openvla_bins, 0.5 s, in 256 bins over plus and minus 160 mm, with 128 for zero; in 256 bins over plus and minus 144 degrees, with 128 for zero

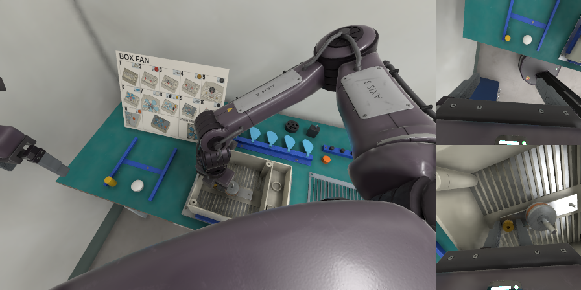R -9 133 639, 0 53 85, 85 44 -27, 28. L -381 47 386, 0 53 85, 99 10 -6, 110. Base. Camera 650, 0 -53 -85

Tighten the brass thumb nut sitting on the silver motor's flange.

128 128 128 128 99 82 66 128 128 128 128 128 128 255 128 128 128
